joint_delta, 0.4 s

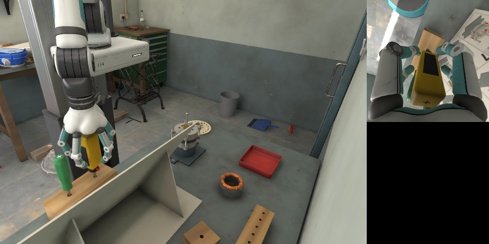R joints 41 29 125 -1 27 -12, 371 -277 1006, -2 0 -100, 89 -47 -2, 68, tips 0 -42 147, 39 -12 147, 24 34 147, -25 34 147, -40 -14 147. Torso joints 844. Base. Camera 852 -571 1408, -46 73 -50, 83 55 4

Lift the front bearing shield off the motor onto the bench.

R500393505503601496499t500501500i500500500m500501499r500500500l500500499 B500500500
